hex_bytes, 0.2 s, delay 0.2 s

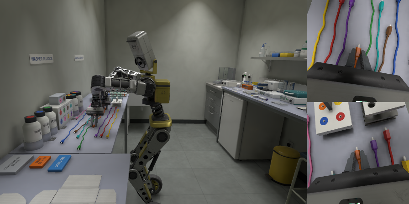R -424 473 1646, -5 82 57, 100 0 9, 15. L -395 473 1216, 4 82 -57, -100 0 -7, 16. Base. Camera 489, 1 24 97, 100 -3 0

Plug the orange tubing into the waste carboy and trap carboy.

8B27E069E8206E68F8FFF86083A6227E56DD721FFB800800800
